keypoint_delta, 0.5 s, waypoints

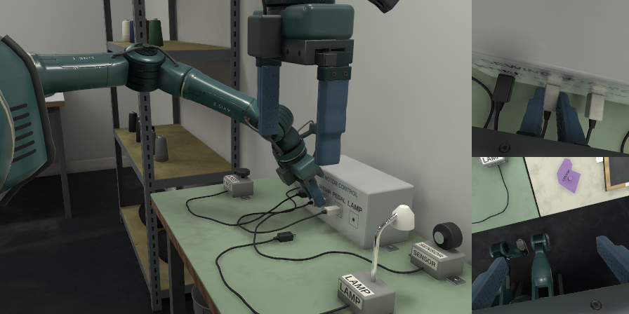R 58 106 433, 0 100 0, 36 0 -93, 110. L 177 372 933, 47 86 19, 36 0 -93, 16. Base. Camera 430, 0 28 96, 100 0 0

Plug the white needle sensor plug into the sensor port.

R501500500499501500499501500 L499499500495500515506500485 B500500500
